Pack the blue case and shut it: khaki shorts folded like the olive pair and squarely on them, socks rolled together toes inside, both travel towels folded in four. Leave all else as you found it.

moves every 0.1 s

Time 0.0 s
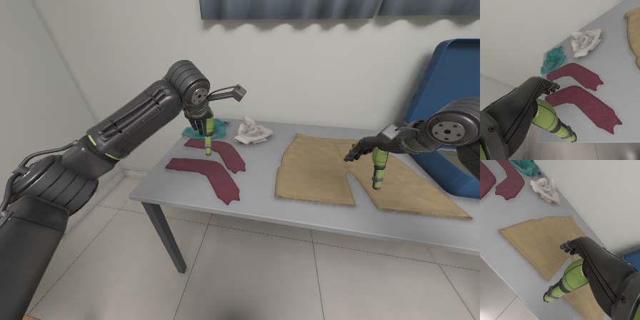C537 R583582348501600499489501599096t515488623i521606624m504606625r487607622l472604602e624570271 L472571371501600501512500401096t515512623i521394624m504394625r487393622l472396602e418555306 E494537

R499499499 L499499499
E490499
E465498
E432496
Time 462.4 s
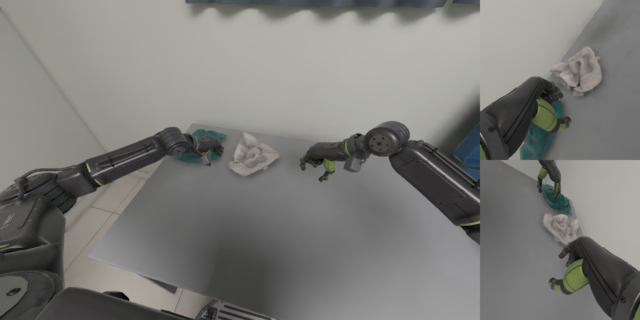C545 R557610347500600501432500573032t514515624i515579625m507543574r490540566l479539559e614579269 L471621377504598520440519422045t515483624i521423626m504423625r488423622l472420609e392580303 E513545

R503498498499502500500 L502500500
hold
hold
hold
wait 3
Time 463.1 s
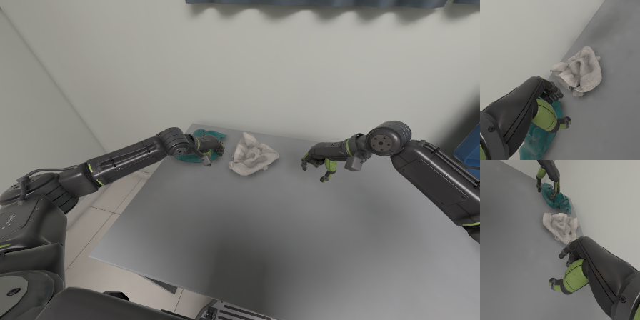C545 R557610347500600500432500573032t514515624i515579625m507543574r490540566l479539559e614579269 L471622377504598520440519422045t515483624i521423626m504423625r488423622l472420609e393581304 E513545

hold
Ri500501500
Rt501496501i501506501m499500507r500500502l500499501
Rt500487502i503515502m498508528r500498516l501497508
Rt500479500i505520500m498535546r498517545l500503531
Rt500479498i505517498m498558540r497546552l496531546
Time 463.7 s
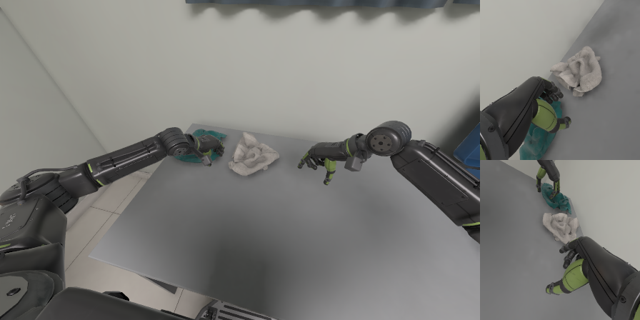C545 R557610347500600500432500573068t515497625i519598626m504564616r489546601l479538583e614579269 L471622377504598520440519422045t515483624i521423626m504423625r488423622l472420609e393581304 E513545

Ri503511497m500552519r497560535l493562533
Rm500526502r500544510l493555511
Rm500510499r500524499l498530496
Rr500512498l499512495
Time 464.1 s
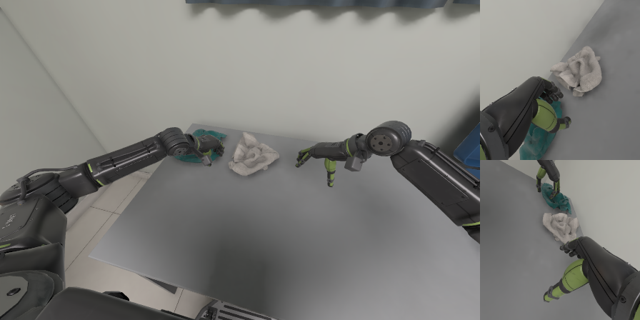C545 R557610347500600500432500573096t515488623i520603625m504603625r488600623l472598606e614579269 L471622377504598520440519422045t515483624i521423626m504423625r488423622l472420609e393581304 E513545

Rl500506497 L500499500i500501500m500501500l500501500
L501500503498501499500
Rl500502499 L504502507496503499500t500498500r500501500l500501500
L507504510494505499500t500499500i500501500m500501500
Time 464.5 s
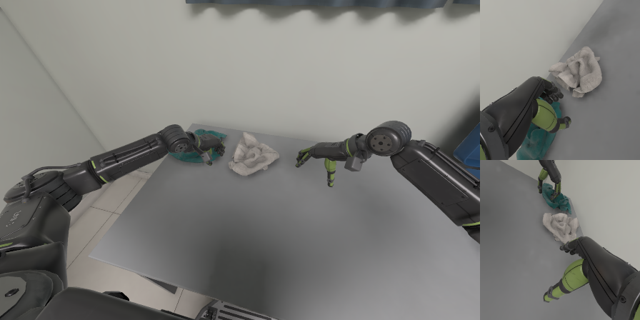C545 R557610347500600500432500573096t515488623i520602625m504606625r487607622l472604602e614579269 L472622379505598517438517423044t515483624i521424626m504424625r488423622l472421609e394581305 E513545

L508505513493506498500t500498500i500502500r500502500l500502500
L508506514493507498500t500493499i500505499m500502499
L507506514492508498500t500498500i500501500m500501500r500502500l500502500
R500499498 L507506513491508498500t500492499i500504500m500503500
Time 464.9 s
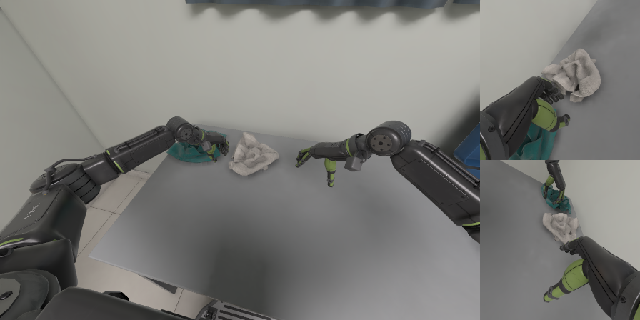C545 R557610347500600500432500573096t515488623i520602625m504606625r487607622l472605602e614579269 L475625384509599505431510428037t515478624i521427625m504425625r488425622l472423609e401581311 E513545

L507507513491508497500t500501500i501500500m500499500r500502500l500502500
L507508513490509497500t500493499i500504499m500502500
L507509511489510497500t500502500i500501500m499500500r500503500l500502500
L506509508491509497500t500496500i500503500m500502500
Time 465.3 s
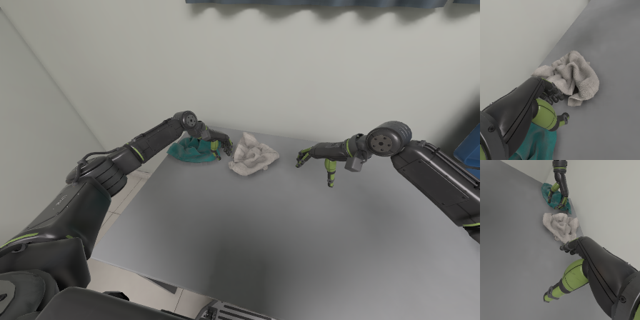C545 R557610347500600500432500573096t515488623i520602625m504606625r487607622l472605602e614579269 L479629390513598488422503438031t515474624i521430625m504427625r488427622l472425609e414582317 E513545

L504510504493507498500t500502500i500499500m500500501l500502500
L503510502t500494500i500502500m500502500
L502510501t500502501i500499501m500501500r500501500
L501511500t500496499i500503499m500502499l501501500
